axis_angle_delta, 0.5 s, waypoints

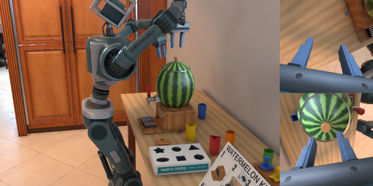R 373 -101 460, -2 3 -100, -99 -17 2, 39. L 363 169 347, 15 -12 -98, -65 -76 0, 51. Base. Camera -114 -1647 750, 17 93 -33, 98 -18 -1

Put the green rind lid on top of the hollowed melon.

right position: 0.1 -0.1 1.8; rotation: -0.79 0.61 -0.05 0.1
left position: 0.0 0.0 -0.1; rotation: 0.99 -0.17 0.00 0.5
base: 0.0 0.0 0.0
